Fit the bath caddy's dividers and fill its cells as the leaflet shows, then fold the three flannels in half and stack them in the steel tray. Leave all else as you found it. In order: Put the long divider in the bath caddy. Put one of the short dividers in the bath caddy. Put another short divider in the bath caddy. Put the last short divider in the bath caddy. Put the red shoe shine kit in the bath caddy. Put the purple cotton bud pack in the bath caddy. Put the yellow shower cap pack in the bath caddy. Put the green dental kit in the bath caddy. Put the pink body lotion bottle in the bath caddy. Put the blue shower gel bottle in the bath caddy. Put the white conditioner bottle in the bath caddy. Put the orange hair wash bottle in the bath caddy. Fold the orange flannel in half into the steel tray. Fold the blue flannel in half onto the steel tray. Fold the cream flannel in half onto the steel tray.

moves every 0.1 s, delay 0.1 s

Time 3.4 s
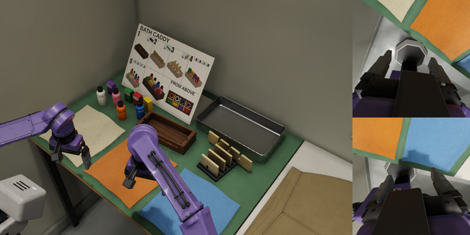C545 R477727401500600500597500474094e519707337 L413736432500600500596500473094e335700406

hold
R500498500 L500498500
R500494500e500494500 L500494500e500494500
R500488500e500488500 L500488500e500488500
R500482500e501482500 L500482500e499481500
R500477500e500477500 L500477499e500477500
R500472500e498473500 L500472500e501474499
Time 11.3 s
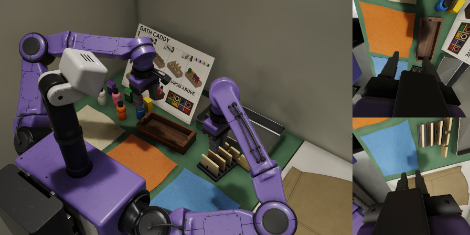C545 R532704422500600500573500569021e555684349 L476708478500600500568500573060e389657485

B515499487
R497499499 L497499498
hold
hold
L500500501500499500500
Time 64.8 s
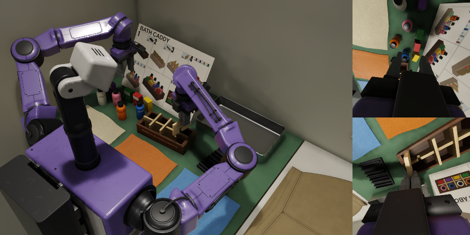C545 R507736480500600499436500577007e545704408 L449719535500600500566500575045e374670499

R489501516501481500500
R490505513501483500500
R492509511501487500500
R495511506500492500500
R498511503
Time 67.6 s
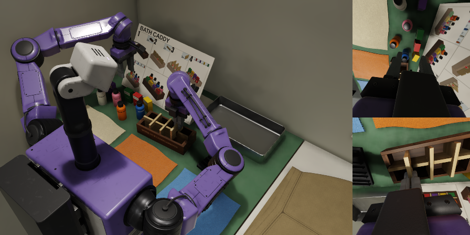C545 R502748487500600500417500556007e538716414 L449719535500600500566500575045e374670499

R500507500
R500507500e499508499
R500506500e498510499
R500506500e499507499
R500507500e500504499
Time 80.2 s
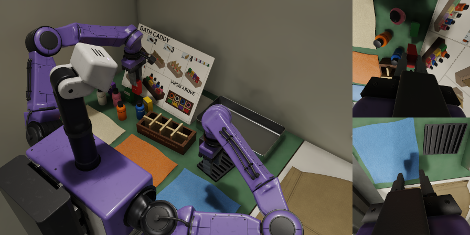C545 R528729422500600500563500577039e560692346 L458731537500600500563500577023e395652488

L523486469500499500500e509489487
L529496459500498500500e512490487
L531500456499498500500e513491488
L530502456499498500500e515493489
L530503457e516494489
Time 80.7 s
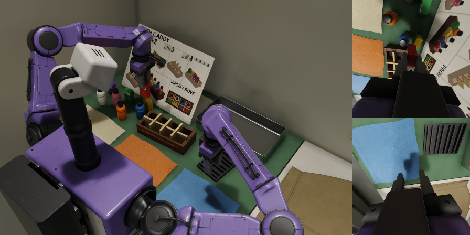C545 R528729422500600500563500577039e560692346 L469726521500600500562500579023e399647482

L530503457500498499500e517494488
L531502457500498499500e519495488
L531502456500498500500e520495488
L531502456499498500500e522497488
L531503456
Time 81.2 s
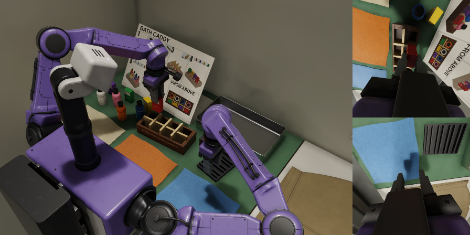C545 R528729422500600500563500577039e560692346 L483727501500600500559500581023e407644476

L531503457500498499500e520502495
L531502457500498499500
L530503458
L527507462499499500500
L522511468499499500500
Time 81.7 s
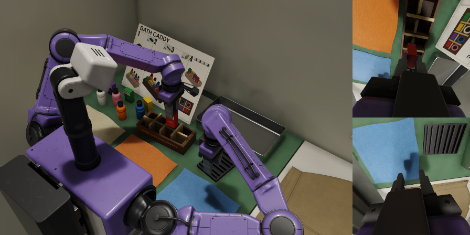C545 R528729422500600500563500578039e560692346 L497729481500600500557500582023e418645472

L514513481
L505512492500499499500
L500508499
hold
hold
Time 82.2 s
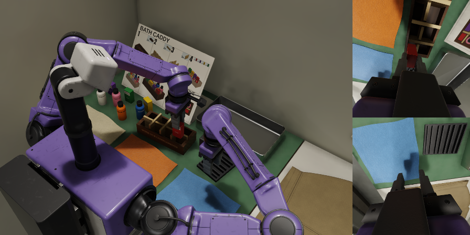C545 R528729422500600500563500578039e560692346 L501734474500600500556500583023e424646470

hold
hold
L501500501
L502501501
hold
L501503500
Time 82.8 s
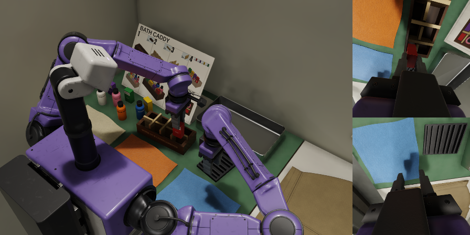C545 R528729422500600500563500577039e560692346 L502734474500600500556500583023e424647470

L500504500
L499506500
L499506500e503501498
L500506500
L500506500
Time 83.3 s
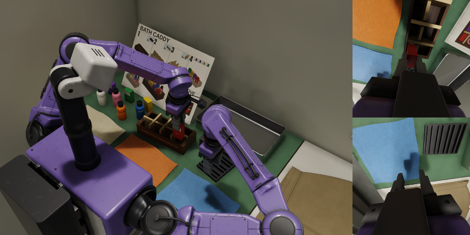C545 R528729422500600500563500578039e560692346 L502736475500600500556500583023e425647471

L500506500
L500507500
L500507500
L500507500
L500506500
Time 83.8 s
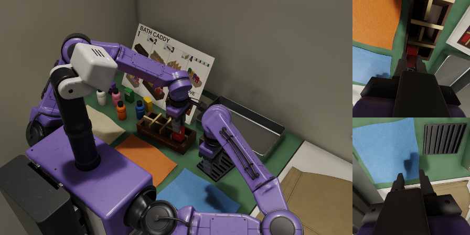C545 R528729422500600500563500577039e560692346 L502739475500600500556500583023e426648471

L500506500
L500507500
L499507500
L499507500
L500506500
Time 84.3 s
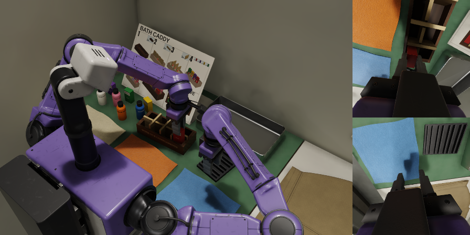C545 R528729422500600500563500578039e560692346 L502742474500600500556500583023e427649471

L500506500
L500506500
L500507500
L500507500
L500507500
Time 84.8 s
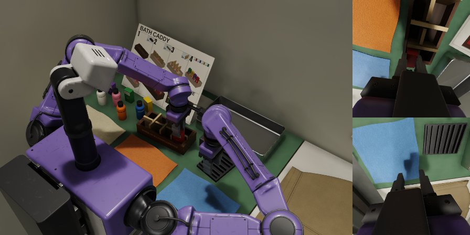C545 R528729422500600500563500578039e560692346 L502745474500600500556500583023e428650472

L500506500
L500506500
L500506500
L500506500e503501498
L500506500e503501498
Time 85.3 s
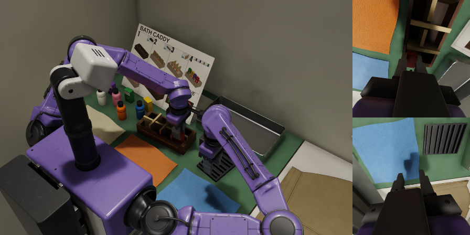C545 R528729422500600500563500578039e560692346 L502749475500600500556500583023e429651473

L500506500e503501499
hold
L500500500
hold
hold
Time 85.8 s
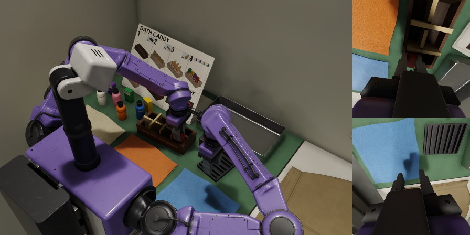C545 R528729422500600500563500578039e560692346 L502750474500600500556500583023e430651472

hold
hold
hold
L499500500500500500513
hold
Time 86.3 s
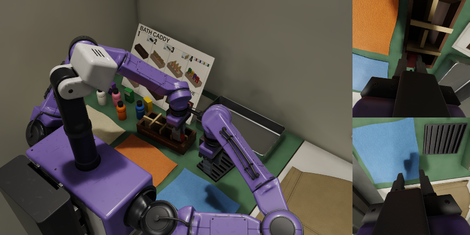C545 R528729422500600500563500577039e560692346 L502750474500600500556500583023e430651472

hold
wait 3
L500492500
L500483500
L500472500
L498467502
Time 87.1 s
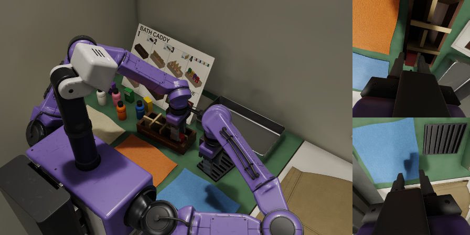C545 R528729422500600500563500578039e560692346 L502747475500600500556500583036e429650472

L491468510
L482474520500501500500e477491502
L471484531e472493507
L465493538500501501500e469496512
L461498541500501501500e468498515
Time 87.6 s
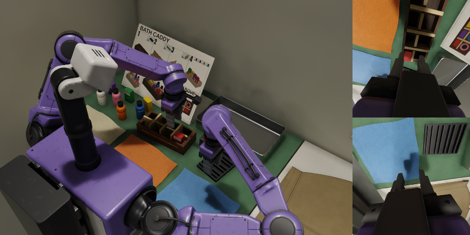C545 R528729422500600500563500578039e560692346 L496735481501600500557500582036e419646473

L460501543500502501500e468500515
L460501543e468501513
L460501543e469503512
L460500543500501500500e470504510
L460500542500502501500e472504509
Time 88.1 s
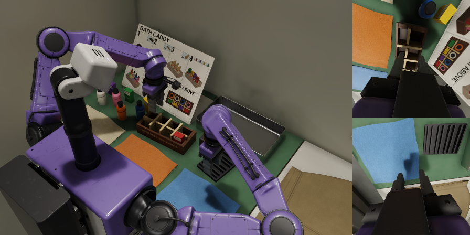C545 R528729422500600500563500578039e560692346 L479734501500600500558500581036e404646480

L460500543e473505509
L461500543e475506509
L461501543501501500500e476507508
L460501543501502500500e478508507
L460500543
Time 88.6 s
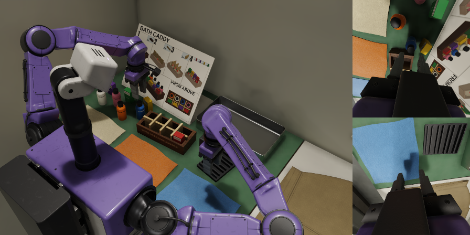C545 R528729422500600500563500577039e560692346 L461734521500600499560500580036e391649484

L460500543500502501500
L461500543
L461500543
L460500543501501501500e490510507
L460501542e493510508
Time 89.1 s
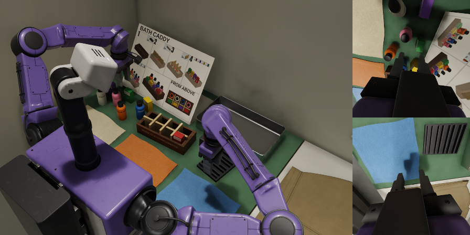C545 R528729422500600500563500577039e560692346 L443734541501600499562500578036e382654488

L463505540501502501500e495511509
L468510535
L479519524
L490526512
L497525503
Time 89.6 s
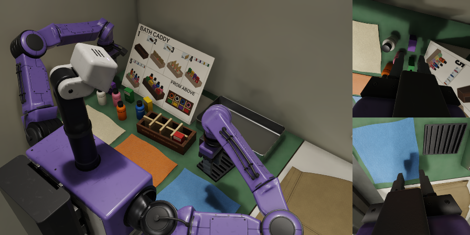C545 R528729422500600500563500578039e560692346 L427738558500600500564500577036e380660493

L500519500
L500510499
hold
hold
hold
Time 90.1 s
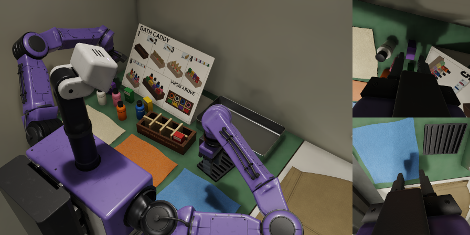C545 R528729422500600500563500577039e560692346 L427746558500600500564500577036e379663495

L500507501
L499515501
L499520501500499499500
L499520501
L499513501
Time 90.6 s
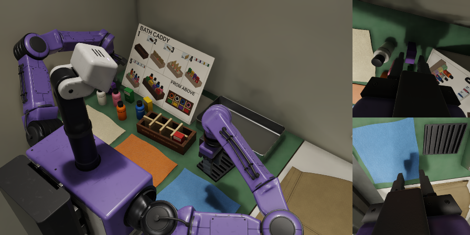C545 R528729422500600500563500578039e560692346 L426751559500600500563500578036e379664496

L500506500500500500500
hold
hold
hold
L500500500500500500482
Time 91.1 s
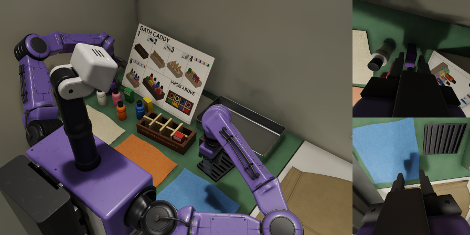C545 R528729422500600500563500577039e560692346 L426753559500600500563500578036e379666497

hold
hold
hold
L500500500500500500494
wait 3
L500491500e502495497
L500482500e502491494
L500470500
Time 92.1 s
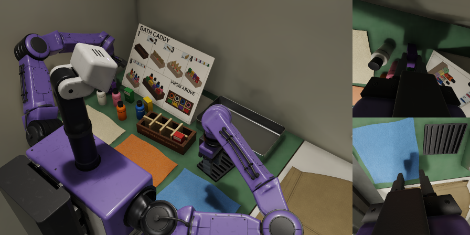C545 R528729422500600500563500578039e560692346 L426752559500600500563500578023e379666497

L499464500
L500459500
L500459499
L502459497
L506462493
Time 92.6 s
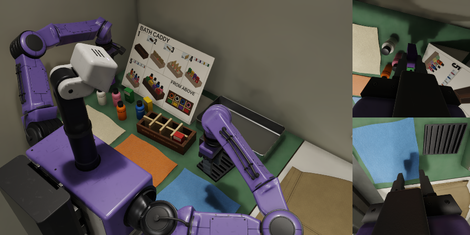C545 R528729422500600500563500577039e560692346 L426735559500600500563500578023e379660493

L516474481e506485488
L527487469500499500500e506485487
L534496461500498500500e506486487
L536499459e506488489
L535501459499499500500e508489491
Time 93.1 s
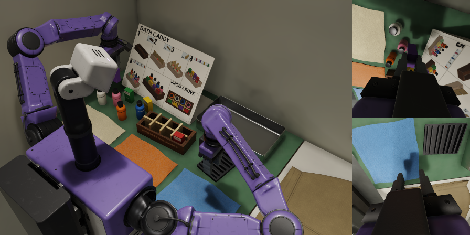C545 R528729422500600500563500578039e560692346 L436726547500600501562500579023e381653487

L535501459499499500500e509490491
L535501459499498500500e511491492
L536501459e512491492
L536501458500499499500e514491492
L536502459500499499500e516492492
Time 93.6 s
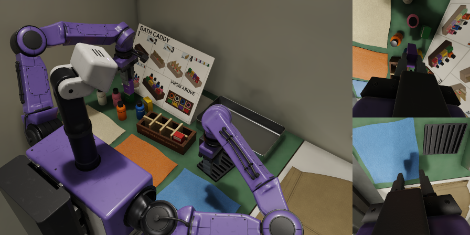C545 R528729422500600500563500577039e560692346 L453726528499600500560500580023e385648483

L535501459e518493492
L535501459499498500500e520493492
L535501459e522494492
L536501459500498499500e523494492
L536501459e524495491
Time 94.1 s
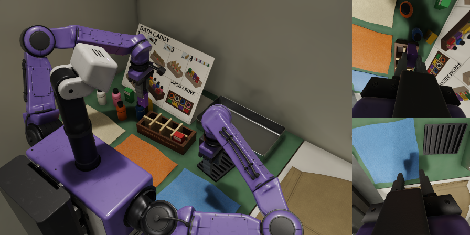C545 R528729422500600500563500578039e560692346 L469727509499600500558500581023e394645479

L536501459500499499500e526496491
L536501459e527497490
L535501460499499500500e528498489
L533504461499498500500e527501493
L530507465e523505500
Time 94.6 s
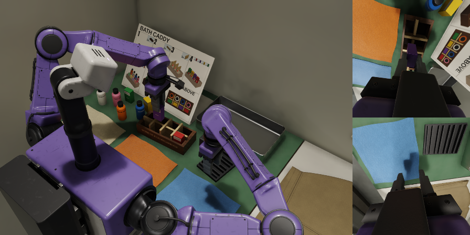C545 R528729422500600500563500578039e560692346 L485728489499600500557500582023e407643473

L520509478500499499500e515507505
L509510491
L502507499
hold
hold
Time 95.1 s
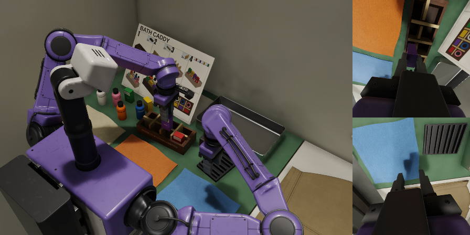C545 R528729422500600500563500578039e560692346 L491732482500600500555500583023e414645474

L500500500
hold
hold
L500501500
hold
L501502500
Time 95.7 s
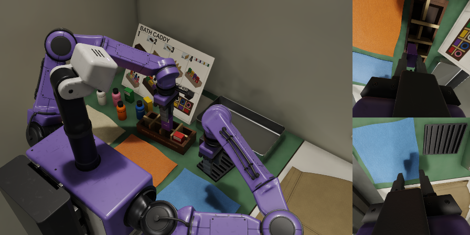C545 R528729422500600500563500577039e560692346 L491732482500600500556500583023e414645474

L500502500
L500504500
L500505500
L500506500
L500507500
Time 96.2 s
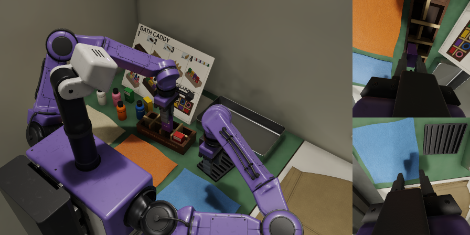C545 R528729422500600500563500577039e560692346 L491733482500600500556500583023e414645475

L500507500
L500506500
L500506500
L499506500
L499507500
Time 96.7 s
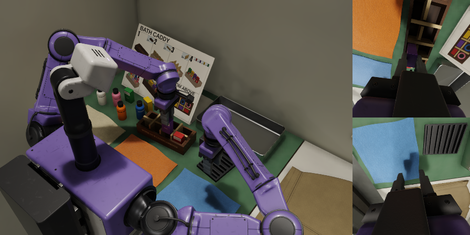C545 R528729422500600500563500578039e560692346 L491737482500600500556500583023e415646475

L500507500
L500507500
L500506500
L500506500
L500506500
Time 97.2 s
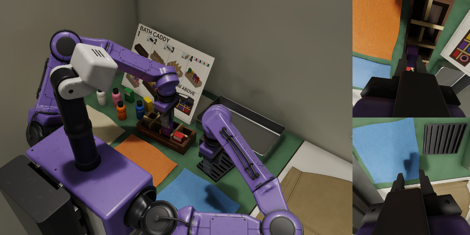C545 R528729422500600500563500578039e560692346 L491740482500600500556500583023e416647476

L500507500
L500507500
L500507500
L499506500
L499506500
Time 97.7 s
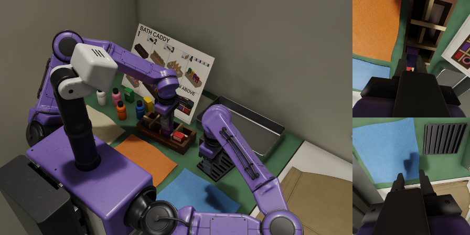C545 R528729422500600500563500578039e560692346 L491743482500600500556500583023e417648477

L500506500
L500507500e504500499
L500507500
L500507500
L500506500
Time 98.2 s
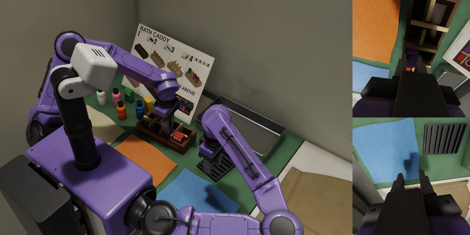C545 R528729422500600500563500578039e560692346 L491746482500600500556500583023e419649477

L500506500
L500506500
L500507500
L500506500
L500506500
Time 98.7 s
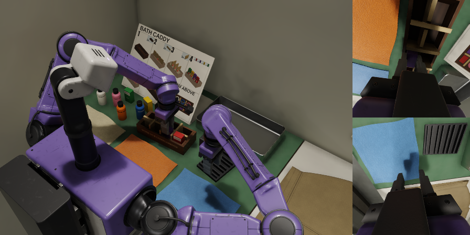C545 R528729422500600500563500578039e560692346 L491749482500600500556500583023e420650478

L500505500
L500500500
hold
hold
hold
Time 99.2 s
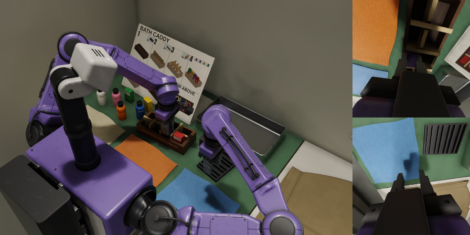C545 R528729422500600500563500578039e560692346 L491750482500600500556500583023e420650478

hold
hold
L500500500500500500513
hold
hold
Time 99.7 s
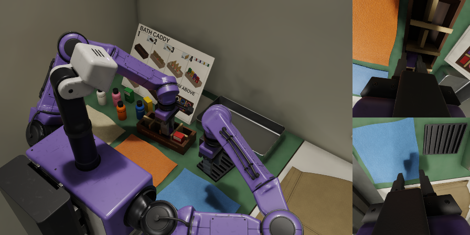C545 R528729422500600500563500577039e560692346 L491750482500600500556500583036e420650478

hold
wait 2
L499492500
L499484500
L499473501
L498469504500501500500
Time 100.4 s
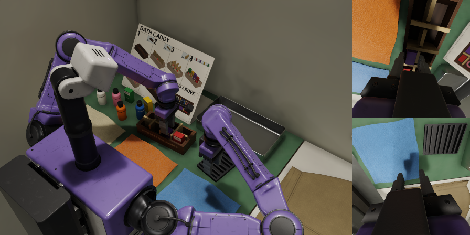C545 R528729422500600500563500578039e560692346 L491746482500600500556500583036e419649478

L492473517500504500500
L485481531500507500500e480498507
L479491543500510500500e479503512
L477496549500511500500e480506515
L476500550500512500500e481509517
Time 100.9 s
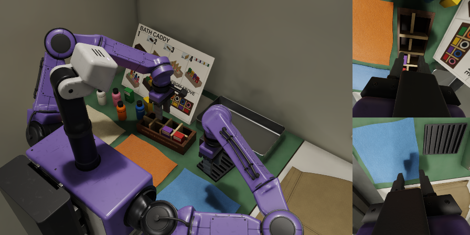C545 R528729422500600500563500578039e560692346 L486737494501600500563500577036e411647480

L476500550500512501500
L476501550500511501500
L475501550501511501500
L475502550501512500500
L477503547501511500500e490511512
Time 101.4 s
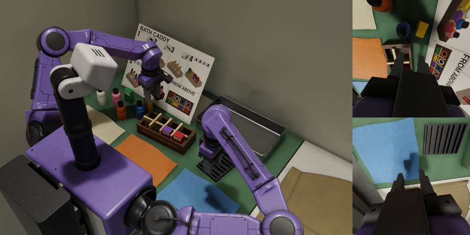C545 R528729422500600500563500577039e560692346 L475737517500600500577500564036e402652488

L483512536500508500500e496511511
L490521521
L496523509
L499518503501501500500
L500510500
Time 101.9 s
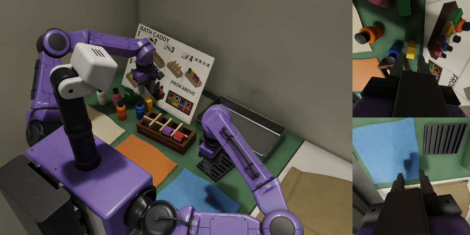C545 R528729422500600500563500577039e560692346 L469744530500600499582500557036e400658493

hold
hold
hold
L501503500500499500496
L501508499500499500495
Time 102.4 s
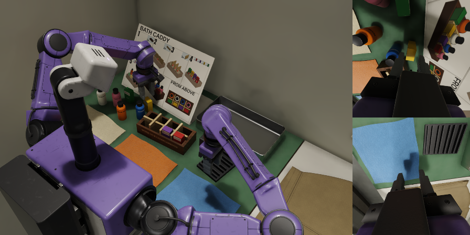C545 R528729422500600500563500577039e560692346 L469746530500600500583500556035e400658494

L501514499
L500517499
L500516500
L500512500
L500507500
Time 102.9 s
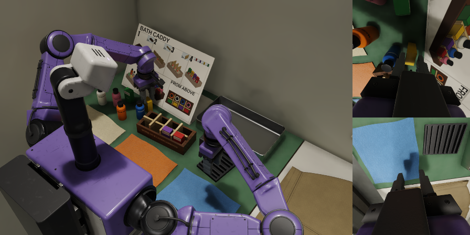C545 R528729422500600500563500578039e560692346 L470752529500600500582500557031e401661496

hold
hold
hold
L500500500500500500487
hold
hold
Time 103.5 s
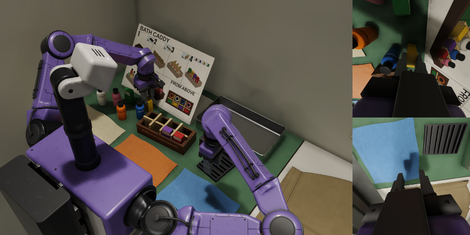C545 R528729422500600500563500578039e560692346 L470753529500600500582500557023e402661496

hold
L500500500500500500494
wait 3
L500492500
L500483500
L500472500
L500466499e497487489
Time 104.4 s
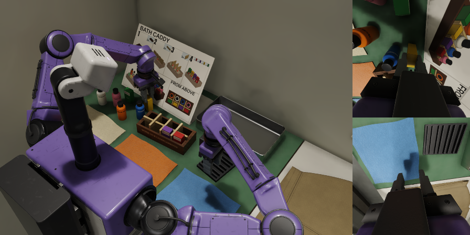C545 R528729422500600500563500577039e560692346 L470749530500600500582500557023e401660495

L500462499
L500461499
L500461500
L500462498
L504469487500497501500
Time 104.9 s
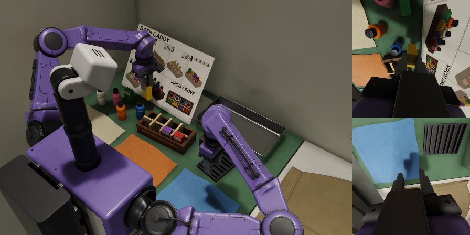C545 R528729422500600500563500577039e560692346 L470732529500600500582500557023e399655491

L508478473500493501500
L511489461500490501500e502485484
L513498455500488500500e502486484
L514503452499487500500e504488484
L514505451499487499500e505490485
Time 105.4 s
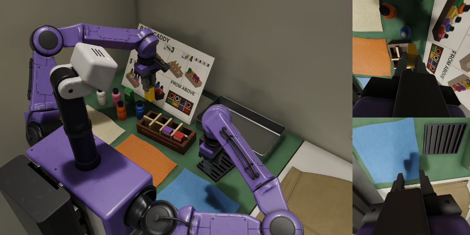C545 R528729422500600500563500577039e560692346 L474725515499600501574500567023e399649484

L514504451500487500500
L513505451500487500500
L512508456499489500500
L510511463499491499500
L507512477499494499500
